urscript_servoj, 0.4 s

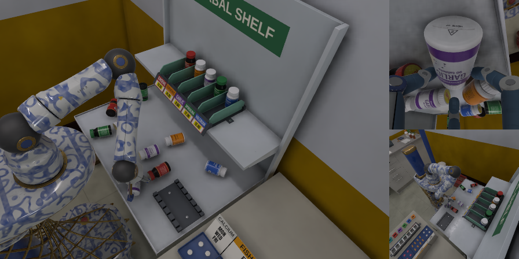R joints -9 71 -49 138 105 79 115, 330 -75 776, 25 43 -87, -51 82 26, 58, tips 0 -37 147, 32 19 147, -32 19 146. Torso joints 569. Base. Camera 142 -658 1728, 42 50 -76, 81 -59 5
servoj([-0.1547, 1.2464, -0.8559, 2.4012, 1.8258, 1.3786, 2.0000])
rq_move(151)
set_thumb([0.000, -0.037, 0.147])
set_index([0.032, 0.019, 0.147])
set_middle([-0.032, 0.019, 0.146])
set_torso([0.569])
set_base([0.000, 0.000, 0.0000])

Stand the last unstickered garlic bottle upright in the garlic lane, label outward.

servoj([-0.1534, 1.2479, -0.8544, 2.4002, 1.8293, 1.3775, 1.9988])
rq_move(160)
set_thumb([0.000, -0.032, 0.147])
set_index([0.029, 0.017, 0.147])
set_middle([-0.033, 0.019, 0.146])
set_base([0.000, 0.000, 0.0001])
